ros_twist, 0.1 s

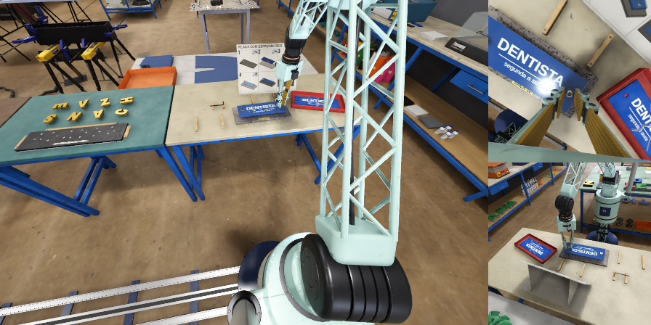R 909 -167 951, 0 0 -100, 46 -89 0, 26. Base. Camera 52 199 1565, 57 -9 -81, -15 -99 0

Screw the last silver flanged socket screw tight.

twist: {linear: {x: 0.000, y: 0.000, z: 0.000}, angular: {x: 0.00, y: 0.00, z: 1.52}}
gripper: {position: 0.026}
cmd_vel: {linear: {x: 0.000, y: 0.000}, angular: {z: 0.00}}
